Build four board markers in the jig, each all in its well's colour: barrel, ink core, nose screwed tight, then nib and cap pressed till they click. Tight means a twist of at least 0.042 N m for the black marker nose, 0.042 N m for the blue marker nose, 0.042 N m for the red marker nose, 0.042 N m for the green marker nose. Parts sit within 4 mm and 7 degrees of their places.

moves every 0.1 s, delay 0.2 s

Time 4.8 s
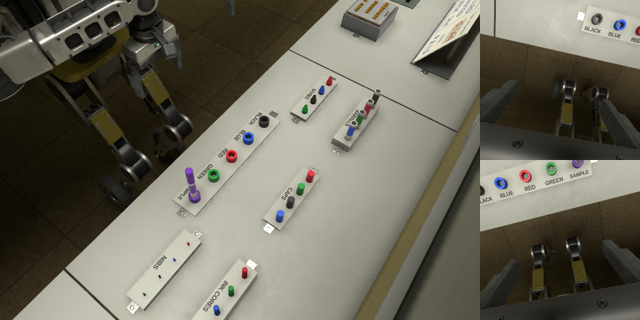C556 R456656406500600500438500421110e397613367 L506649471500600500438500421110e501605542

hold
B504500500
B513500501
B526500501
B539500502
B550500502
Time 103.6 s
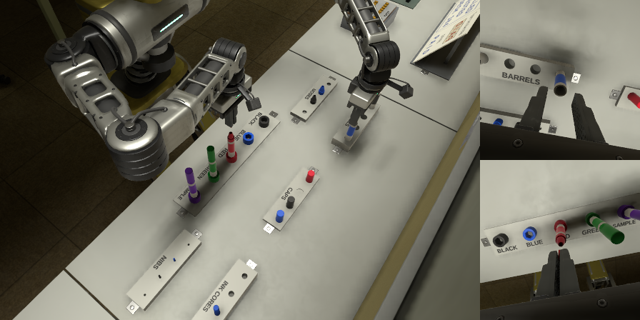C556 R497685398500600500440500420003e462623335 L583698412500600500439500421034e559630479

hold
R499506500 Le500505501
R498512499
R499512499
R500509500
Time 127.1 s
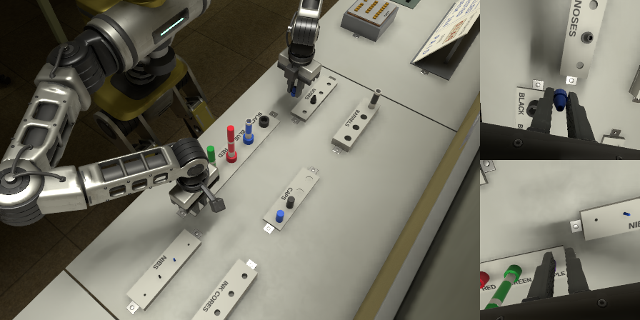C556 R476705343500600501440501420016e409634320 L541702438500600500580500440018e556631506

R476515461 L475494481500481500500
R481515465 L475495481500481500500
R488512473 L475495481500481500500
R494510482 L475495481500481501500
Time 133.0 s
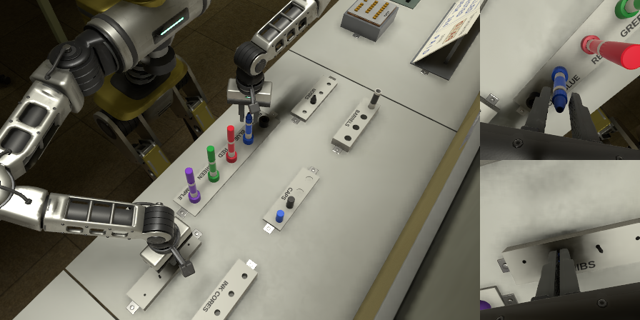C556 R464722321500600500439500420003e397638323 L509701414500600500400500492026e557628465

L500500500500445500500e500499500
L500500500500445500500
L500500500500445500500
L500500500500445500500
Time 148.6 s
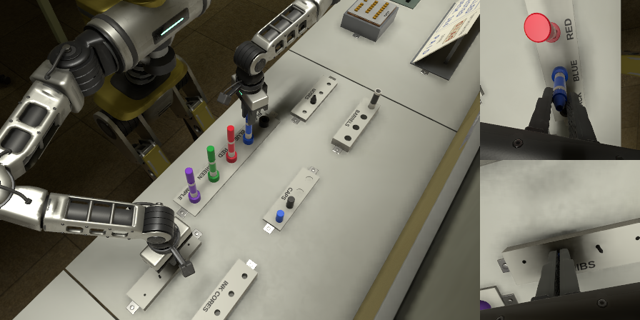C556 R464722321500600500439500420003e397638323 L509701414500600500458500591018e557632466

L500500500500549500500e500497500
L500500500500554500500
L500500500500555500500
L500500500500555500500e500496500
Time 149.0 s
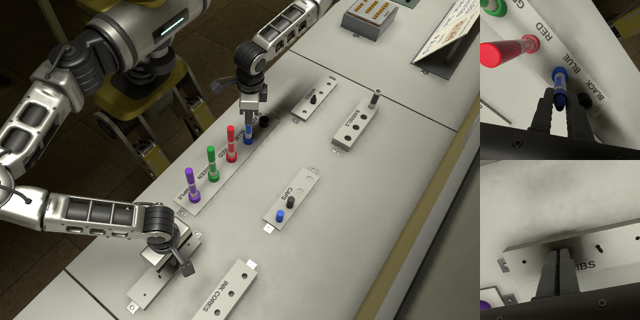C556 R464721321500600500439500420003e397638323 L509701414500600500524500597018e557631465

L500500499500555500500
L500500499500555500500
L500500500500555500500
L500500500499555500500e500497501
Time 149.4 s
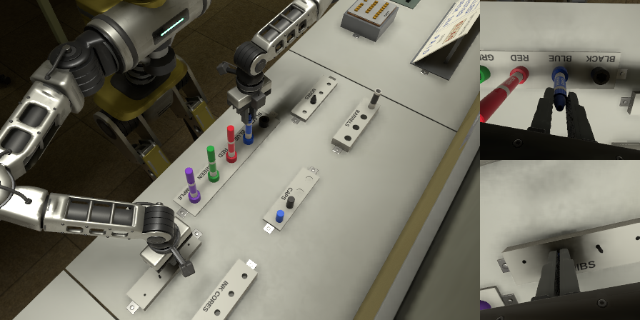C556 R464722321500600500439500420003e397638323 L509701414500600501588500548018e557630465

L500500500499555500500
L500500500500555500500
L500500500500555500500
L500500500500555501500e499497500
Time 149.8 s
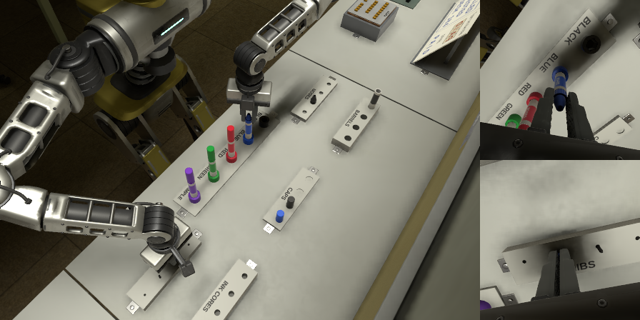C556 R464722321500600500439500420003e397638323 L509701414501600500594500467018e557630465

L500500500500555501500
L500500499500555500500
L500500500500555500500
L499500500500555500500e499497498
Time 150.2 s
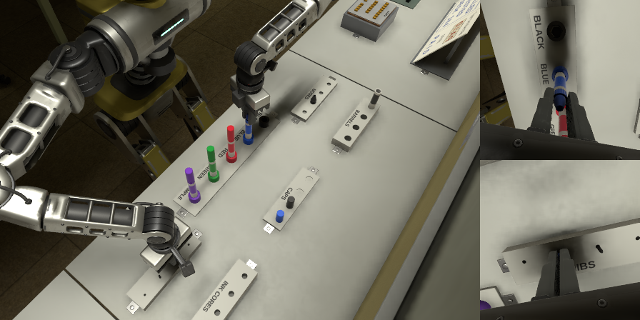C556 R464722321500600500439500420003e397639323 L509701414500600500539500408018e557629465

L499500500500555500500
L499500500500555500500
L500500500500556500500
L501500499500556500500e499497499
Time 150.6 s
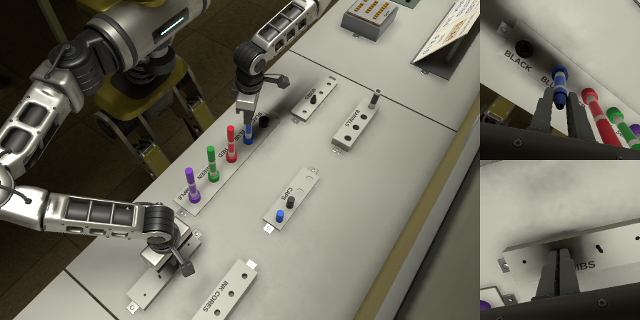C556 R463722321500600500439500420003e397638323 L509701414500600500460500408019e557628465

L500501499500556500500
L500501499500556500500
L500500499500555500500
L500500499500545500500
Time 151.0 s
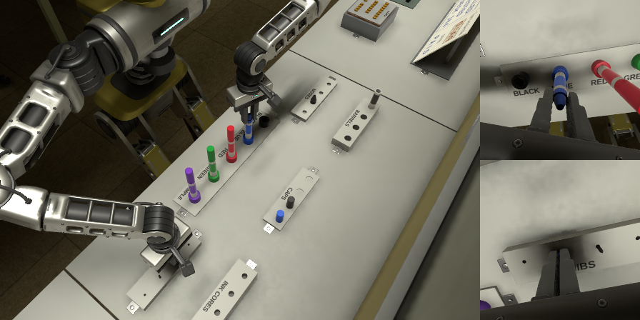C556 R464722321500600500439500420003e397638323 L509701414500600500405500468019e557628465

L499500500500532500513e499497498
L499500501500518500500
L500500500500507500500
hold
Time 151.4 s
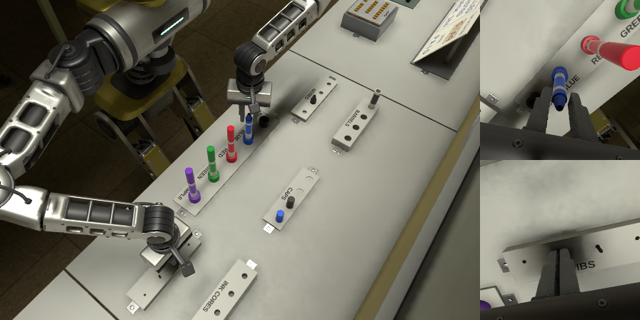C556 R464721321500600500439500420003e398638322 L509701414500600500401500516031e557627464

L500499500
R500496500 L500494500
R500492500 L500488500
R500487500 L500481501
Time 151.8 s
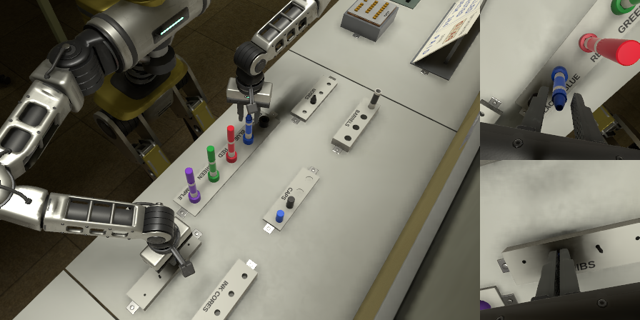C556 R464721321500600500439500420003e397638323 L509700413500600500402500518031e557626465

R501483501 L502477501
R505480508 L510480502500497500500
R510479517 L521487506500492500500
R517478528 L535494510500487500500
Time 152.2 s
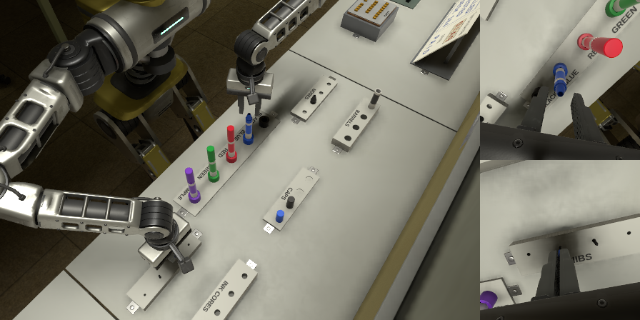C556 R464714322500600500439500420003e396636323 L511691414500600500401500516031e557622468

R523477536 L546499513500483500500
R525479539 L551502514500481500500e502502540
R526481541e535490494 L552503515500481500500
R526482542 L552503515500481500500
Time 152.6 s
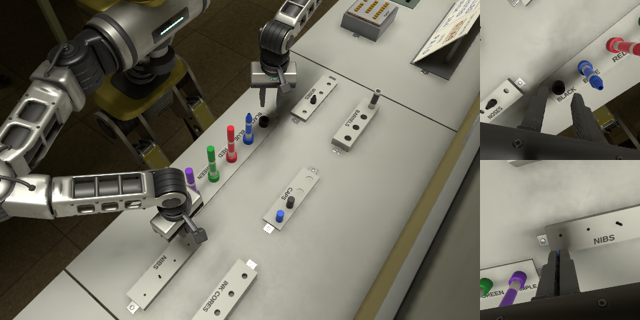C556 R473704337500600500439500420003e405634321 L529690419500600500400500492031e558623484

R526483542 L553503515500481500500
R526484542 L553504514500481499500
R526485543 L553505514501481499500e498502517
R526486543 L553505515501481500500
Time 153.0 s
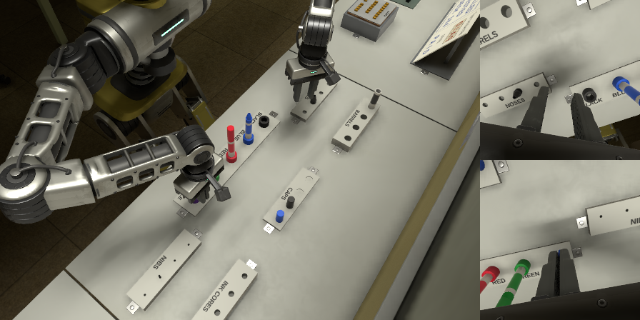C556 R484697356499600500439500420003e423630320 L552692426500600499407500464031e557626498

R526487543 L552505515500481500500
R525488544 L552506515500481499500
R524487545 L552504514500481499500
R523488546 L552504514500481499500
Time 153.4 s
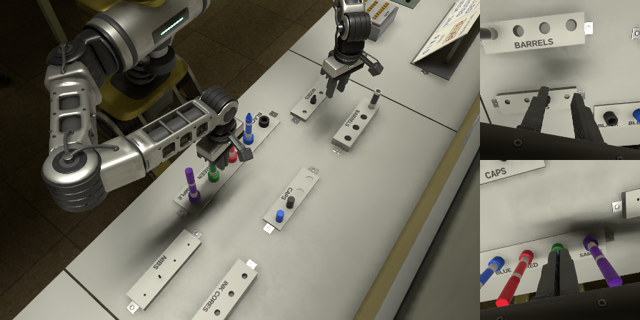C556 R495691375499600500439500420003e445626325 L576694433500600500421500438031e557628502

R522490546e544489527 L551505514500481499500
R521491546e541491529 L546506512500481499500
R518492546e538493532 L539506510500482500500
R514495542e532497530 L527505507500485500500
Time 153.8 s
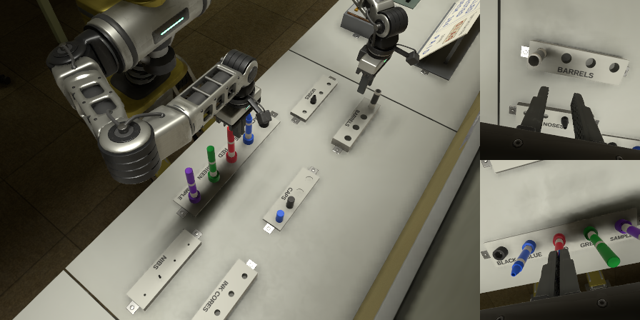C556 R505686396499600500439499420003e464622337 L597696440500600500442500418031e558630499

R511497536 L517505504500490499500
R506500526 L508503501500495499500
R503503516
R501502507
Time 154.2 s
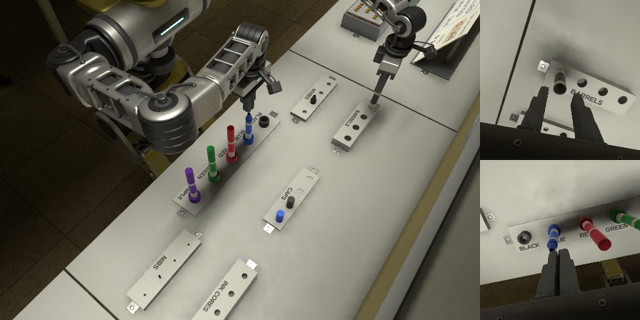C556 R509685412499600500439500420003e475621348 L606698442500600500457500410031e558632495

hold
hold
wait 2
R500506500
R500512500
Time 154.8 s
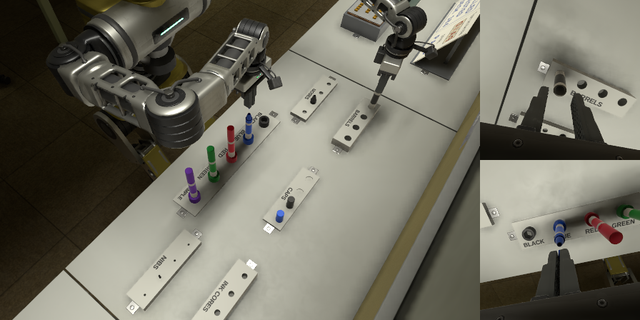C556 R509685413500600500439500420003e477621350 L606698442500600500457500410031e558631495

R500512500
R500510500
R500507500
R500505500
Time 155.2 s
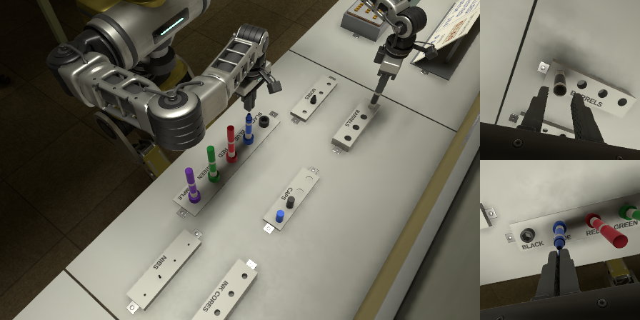C556 R509689413500600500439500420003e477624350 L606698442500600500457500410031e558631495

R500504500
R500503500
R500502500
hold
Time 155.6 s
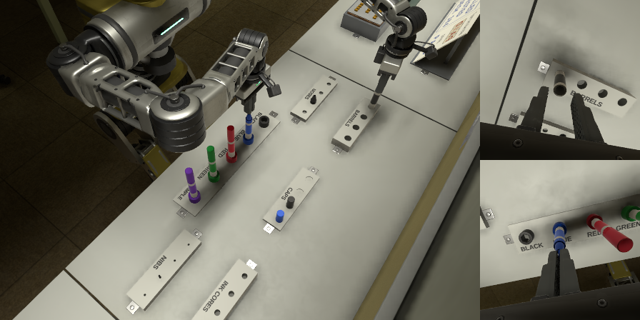C556 R509691413500600500439500420003e477625350 L606698442500600500457500410031e558631495

hold
hold
R500503500
R500507500
R501508500
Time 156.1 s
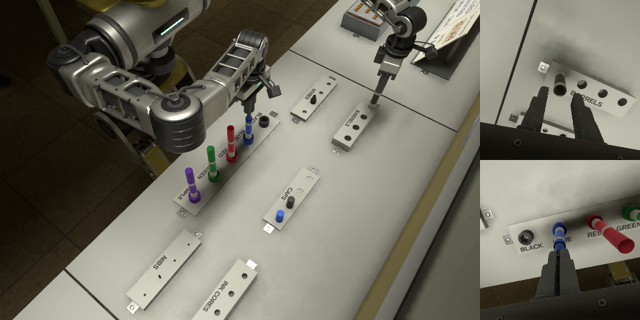C556 R509692413500600500439500420003e477625350 L606698442500600500457500410031e558631495

R501507500
R500508500
R500510500
hold
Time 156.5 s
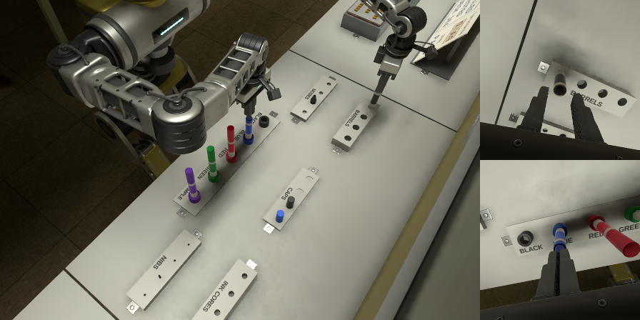C556 R510694414500600500440500420003e478626350 L606698442500600500457500410031e558631495

R499510499
R499510499500499500500
hold
hold
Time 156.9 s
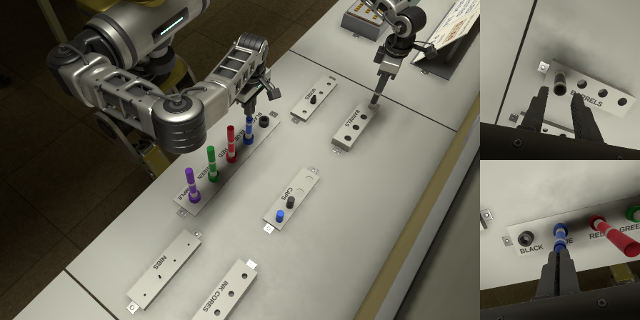C556 R510694414500600500440500420003e478626350 L606698442500600500457500410031e558631495

R500505499
R499501499500500500513
R500500499
hold
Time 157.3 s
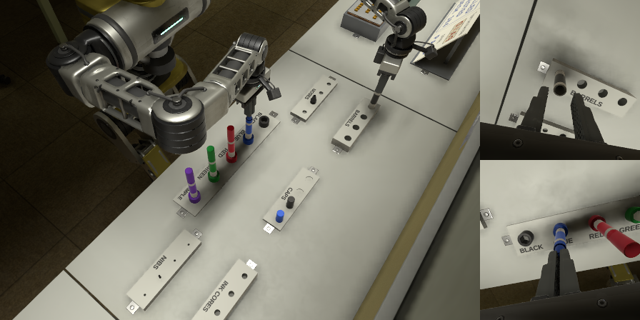C556 R509694414500600500440500420016e478626350 L606698442500600500457500410031e558632495

hold
hold
R500497500
R500493500
R500488500
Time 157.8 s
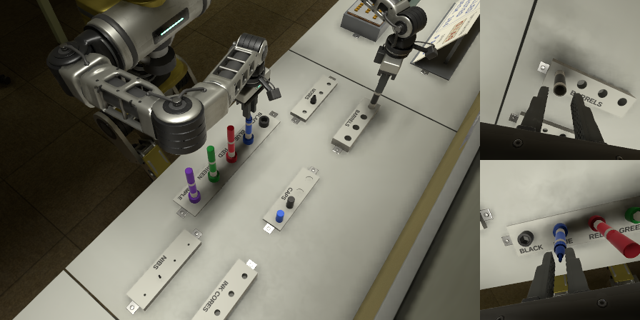C556 R510694413500600500440500420016e478626350 L606698442500600500457500410031e558631495

R500486499
R502489492
R505494482500500501517
R509502470
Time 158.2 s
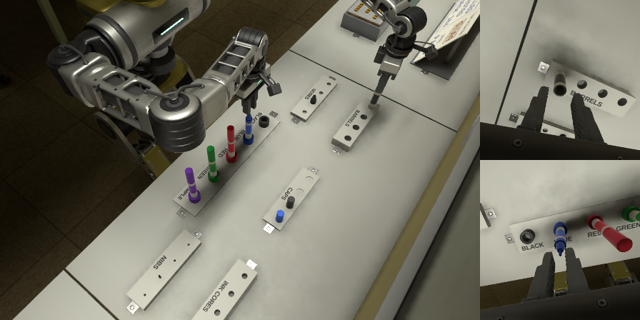C556 R510689413500600500440501420016e476623349 L606698442500600500457500410031e558631495

R512509461
R513514455
R513517453
R514518453e484508485
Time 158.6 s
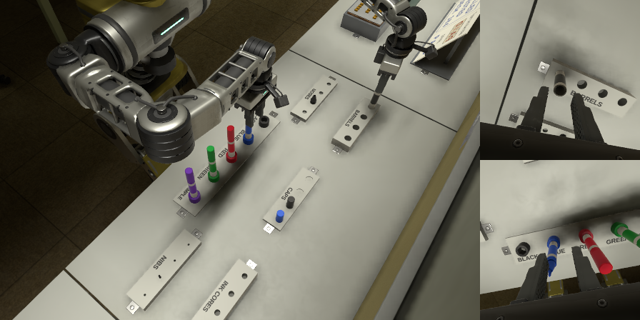C556 R514691399499600501440500420033e470626341 L606698442500600500457500410031e558631495

R514519453
R514518453
R513518453499501499500
R513519454
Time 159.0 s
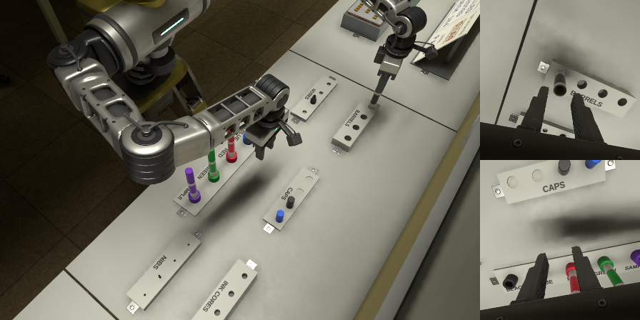C556 R521699378499600501440500420033e463631335 L606698442500600500457500410031e558632495

R514518455
R512517460
R510515467
R507512477
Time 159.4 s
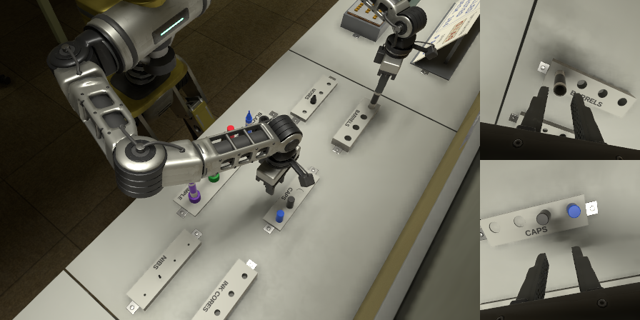C556 R527707358500600500439500420033e461636333 L606698442500600500457500410031e558631495

R504509487
R502505495
hold
hold
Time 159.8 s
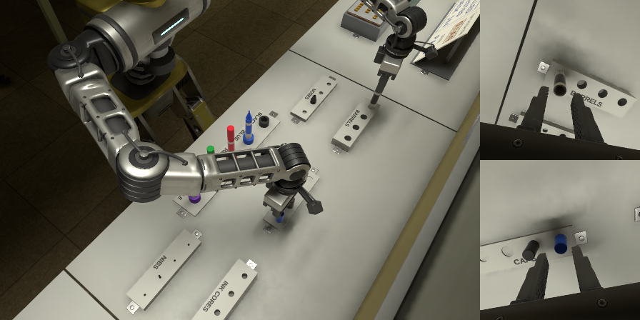C556 R529712349500600500439500420033e461639333 L606698442500600500457500410031e558632495

hold
hold
R499505500
R499511501
R499515501
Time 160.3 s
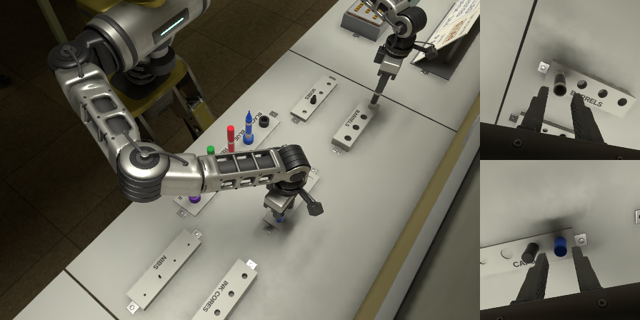C556 R529712349500600500440500420033e461639333 L606698442500600500457500410031e558632495

R500515501
R500513500
R500512500
R500508499
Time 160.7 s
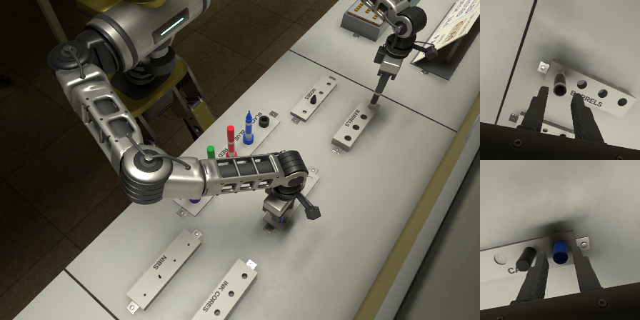C556 R529719350500600500440500420033e462642334 L606698442500600500457500410031e558632495

R500504500
hold
hold
R500500500500500500479
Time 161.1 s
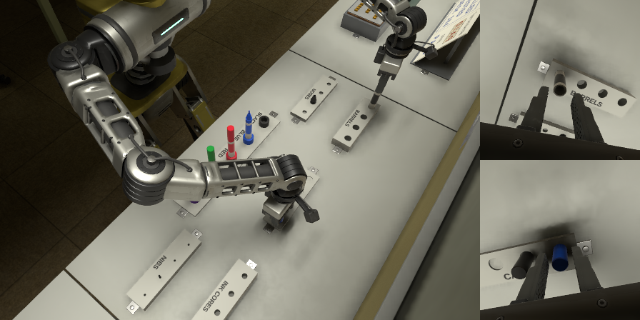C556 R529721350500600500439500420033e462644334 L606698442500600500457500410031e558632495

hold
hold
hold
hold
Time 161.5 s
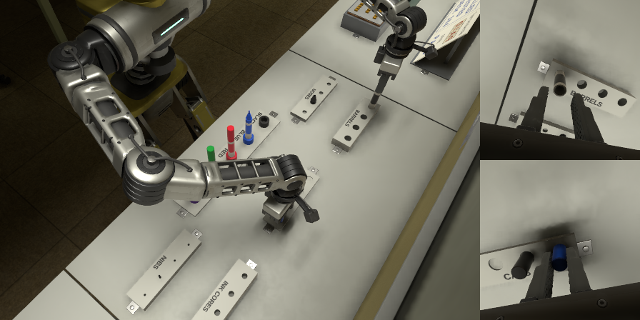C556 R529721350500600500439500420019e462644334 L606698442500600500457500410031e558632495

R500500500500500500493
R500500500500500500504
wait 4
R500493500
R499485501
R494478507
R488474514
R484471525e493480494
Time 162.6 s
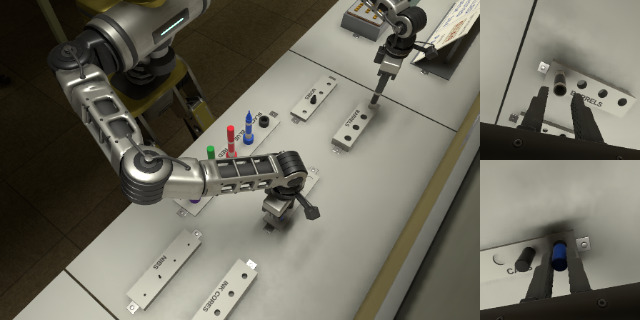C556 R528715351500600500439500420019e461641333 L606698442500600500457500410031e558632495

R482470534e495478497
R482471540
R484473543501500501500
R487474545
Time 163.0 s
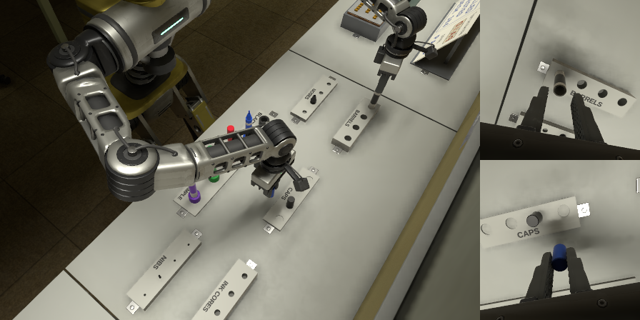C556 R520702365501600499439500420019e458632331 L606698442500600500457500410031e558632495

R488476547
R490478547
R491480548
R492481549
